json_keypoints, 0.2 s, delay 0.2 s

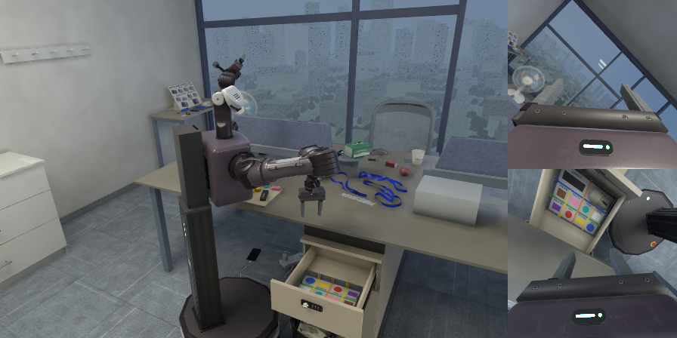R 363 -200 387, -3 -1 -100, -95 31 3, 65. L 295 441 999, 56 77 30, 46 -60 65, 110. Base. Camera -386 -1378 1179, 35 86 -38, 92 -40 -5
{"right": {"points": [367.0, -198.7, 507.4, 403.6, -213.4, 386.3, 322.6, -186.8, 388.6]}, "left": {"points": [227.6, 348.4, 962.4, 325.3, 401.9, 1041.3, 265.0, 479.6, 956.3]}, "base": [0.0, 0.0, 0.000]}

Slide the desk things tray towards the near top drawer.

{"right": {"points": [383.7, -109.1, 527.1, 405.2, -126.4, 406.8, 357.4, -94.3, 407.4]}, "left": {"points": [227.6, 349.8, 962.1, 325.4, 403.1, 1041.0, 265.0, 480.9, 956.0]}, "base": [0.1, 0.0, 0.000]}
